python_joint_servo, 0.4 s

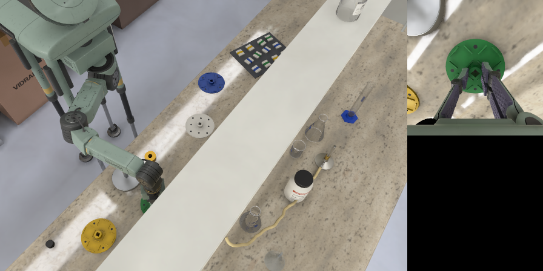R joints 61 109 -91 70 -72 96 -129, 777 -257 932, 0 0 -100, 66 75 0, 26. Torso joints 597. Base. Camera 1202 -528 2219, -31 41 -86, 77 63 2
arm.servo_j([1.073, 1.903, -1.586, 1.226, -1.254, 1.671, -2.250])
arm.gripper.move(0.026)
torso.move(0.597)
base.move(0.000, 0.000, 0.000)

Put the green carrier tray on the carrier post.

arm.servo_j([1.027, 1.996, -1.534, 1.093, -1.206, 1.795, -2.303])
arm.gripper.move(0.022)
